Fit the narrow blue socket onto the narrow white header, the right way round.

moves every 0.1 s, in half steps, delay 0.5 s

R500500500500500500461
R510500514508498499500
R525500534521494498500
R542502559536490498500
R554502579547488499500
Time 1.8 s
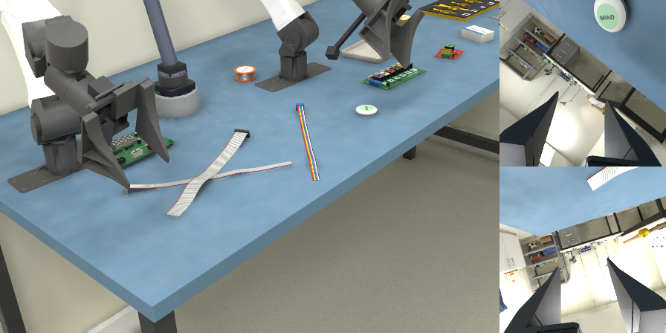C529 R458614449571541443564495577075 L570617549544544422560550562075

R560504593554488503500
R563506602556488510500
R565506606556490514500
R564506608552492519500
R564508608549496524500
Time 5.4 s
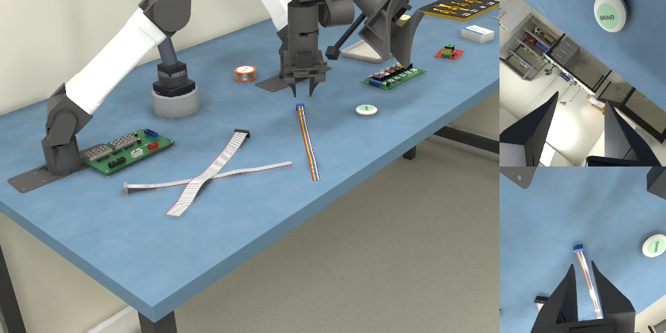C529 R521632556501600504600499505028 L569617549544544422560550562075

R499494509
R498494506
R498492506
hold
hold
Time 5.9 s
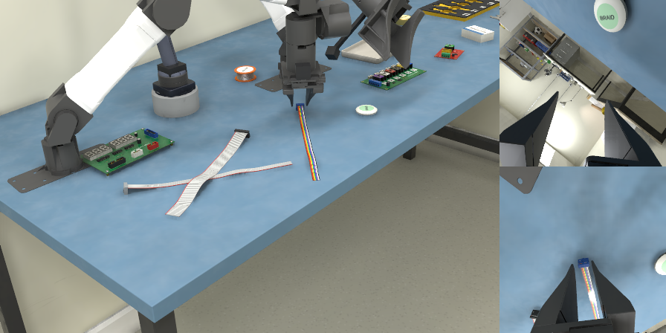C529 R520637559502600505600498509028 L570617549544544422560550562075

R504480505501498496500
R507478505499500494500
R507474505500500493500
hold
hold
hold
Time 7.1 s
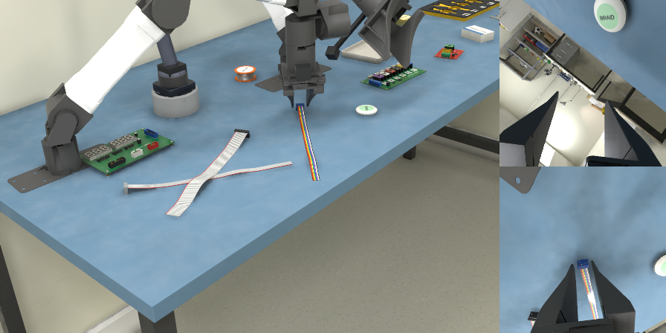C529 R520637559503600505600497509028 L570617549544544422560550562075

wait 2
R495472497503498495500
R489446492504494491500
R478414490506490485500
R473392483508488479500
R461388473507484476500
R445398459504480473500
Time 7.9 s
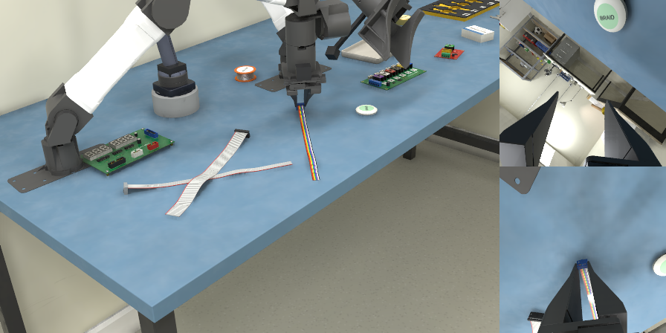C529 R521637559503600505600497508016 L570617549544544422560550562075

R429420448500476476500
R413440439496472478500
R405460434492470480500
R400476430490468483500
R395486430488468486500
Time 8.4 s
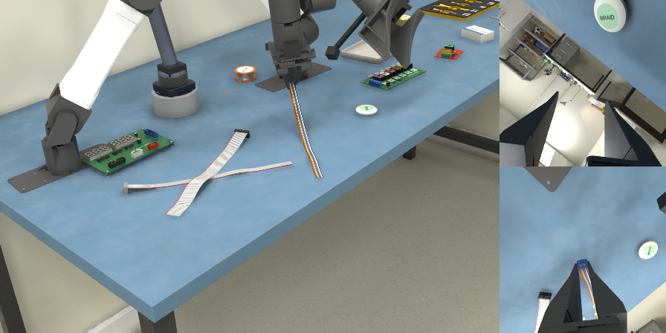C529 R514619555515599509597484517016 L570617549544544422560550562075

R394494431484470491500
R394500431482470495500
R397504431480472501500
R395508430481474506500
R393514430480476511500
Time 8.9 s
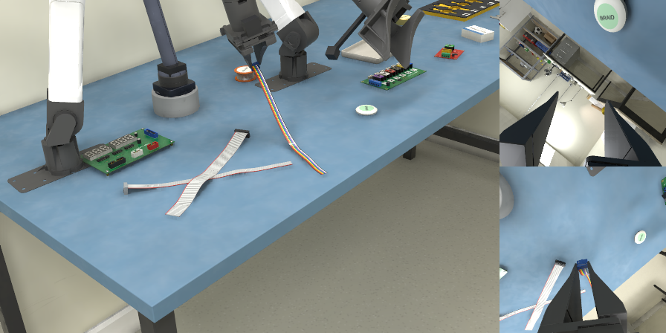C529 R494609541527596510587471539016 L570617549544544422560550562075

R392520432480478515500
R393528433481480516500
R403540437484484516500
R414554442486490512500
R438562457489494509500
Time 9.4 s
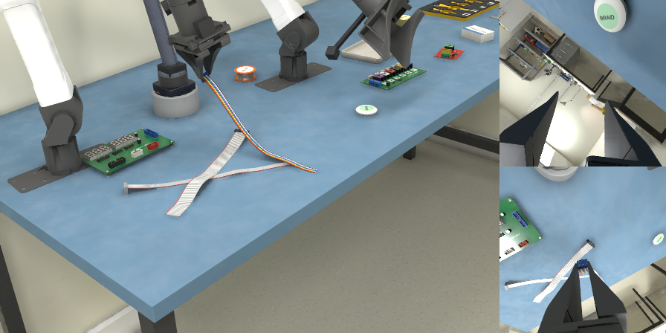C529 R470609526527596503576477561016 L570617549544544422560550562075

R456564469
R475556480496498502500
R481546485
R488536489497500500500
R490530490497500500500
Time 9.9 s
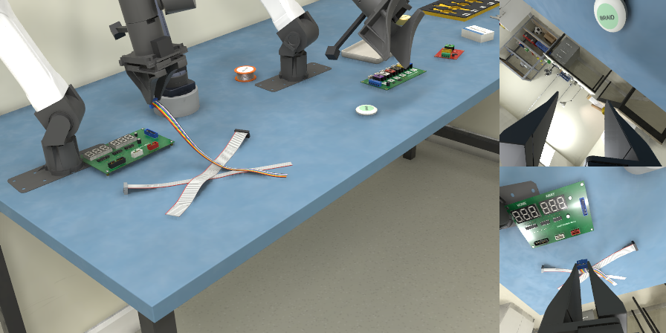C529 R449617513516598494569493572016 L570617549544544422560550562075

hold
hold
hold
R496512499496498502500
R492520504
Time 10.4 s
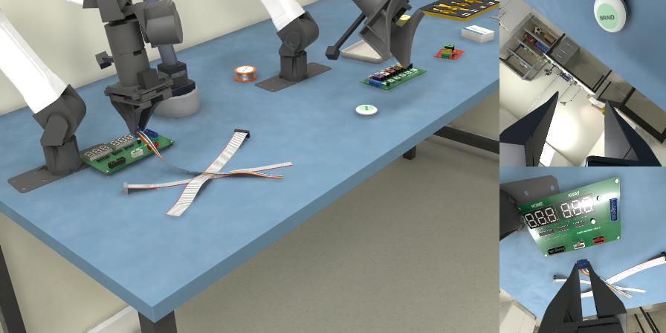C529 R443628509515599492569496573016 L570617549544544422560550562075

R493524507495496504500
R494522508
R497518505
R496516502499498502500
R497514500
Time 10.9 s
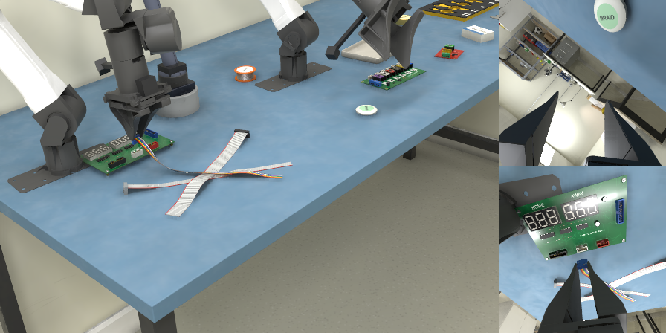C529 R442630510513599491568497573016 L570617549544544422560550562075

R497512500
R497510500497500500500
hold
hold
hold
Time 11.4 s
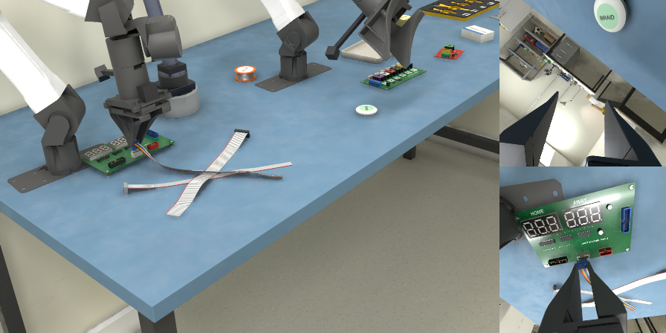C529 R442633511513599491566499575016 L570617549544544422560550562075

hold
R500506503502500501500
R500506507
hold
R498508503502500501500
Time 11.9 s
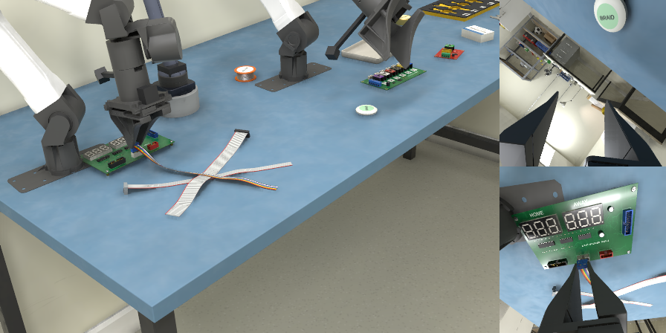C529 R442634511513599490566499575016 L570617549544544422560550562075

hold
R496510502
R493512503500500503500
R490514500501500506500
R485518497500500507500
R482522497499500509500
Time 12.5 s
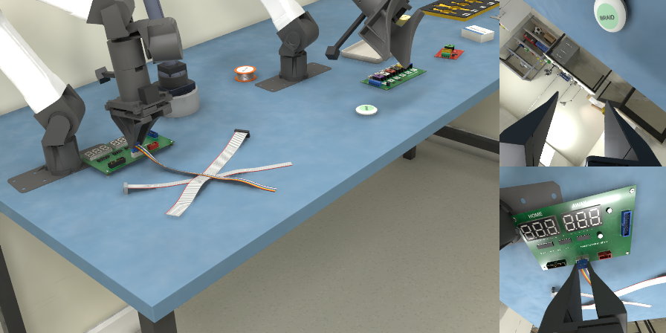C529 R442634512513599491566499575016 L570617549544544422560550562075

hold
R482520497
hold
hold
R476526496498500510500
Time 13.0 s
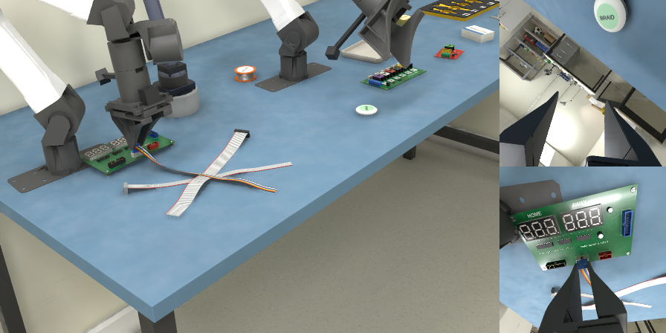C529 R442635512512599490566499575016 L570617549544544422560550562075

R470532494495500514500
R464538492496500517500
R460542491495502518500
R456544489493500520500
R455540488
R455540488
R456538489
R471526492495500514500
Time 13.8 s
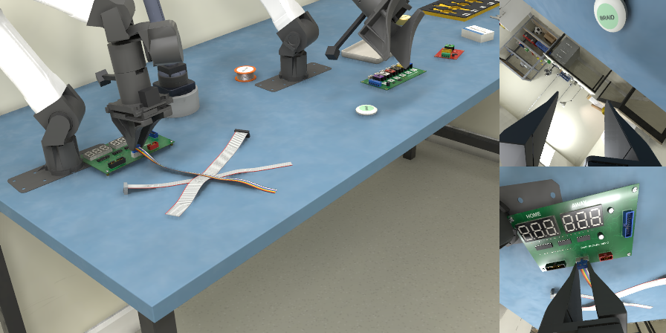C529 R441637512512599490566500575016 L570617549544544422560550562075

R485512494498500506500
R498500499500500500500
R507490500501500496500
R509490501501500496500
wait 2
R504494501501500498516
R503498500
hold
R502496501
R502488501500500500500
R502478501
R504462501
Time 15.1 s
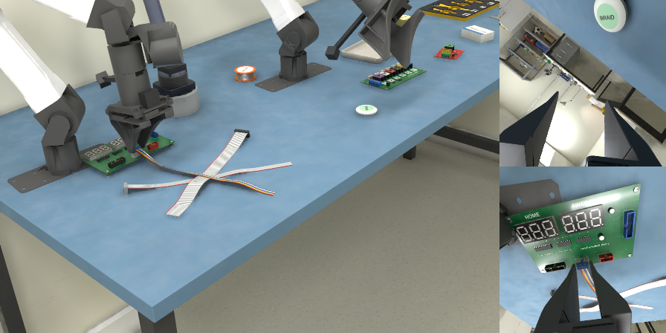C529 R442636512513599491566498575032 L570617549544544422560550562075

R508450503
R509436504
R511426505
R510426507
R507436507
R504460505
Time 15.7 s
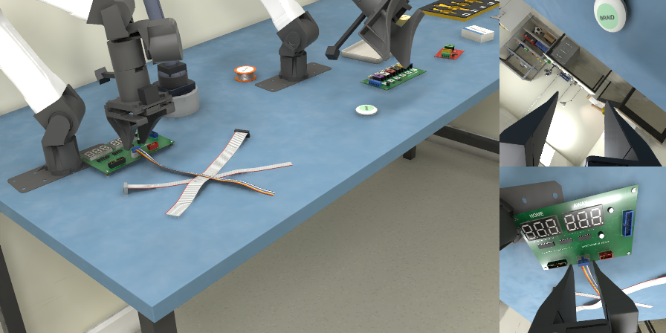C529 R442632511512599490566499575032 L570617549544544422560550562075

hold
hold
hold
hold
hold
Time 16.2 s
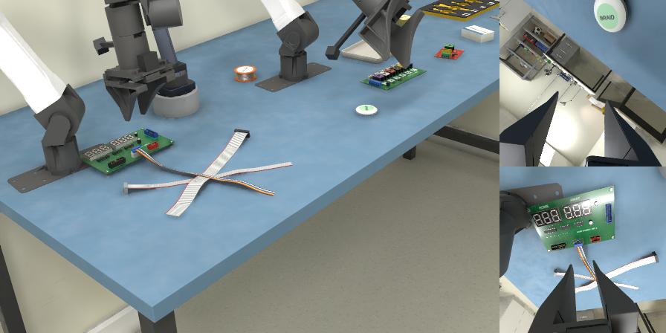C529 R444618512513599491566498575032 L570617549544544422560550562075

hold
hold
hold
hold
hold
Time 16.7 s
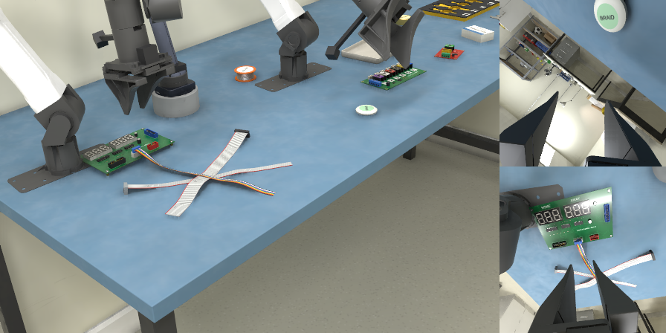C529 R444617513513599491566499575032 L570617549544544422560550562075

hold
hold
hold
hold
hold
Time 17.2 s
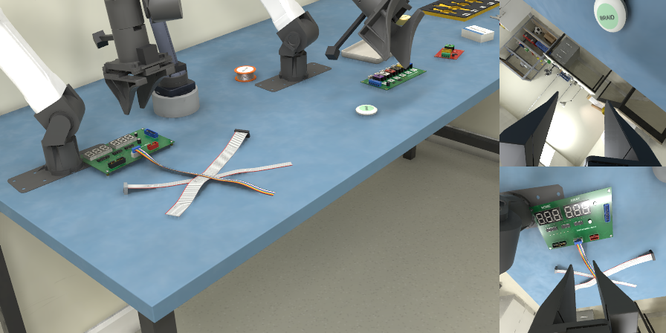C529 R444617513513599491566499575032 L570617549544544422560550562075

done
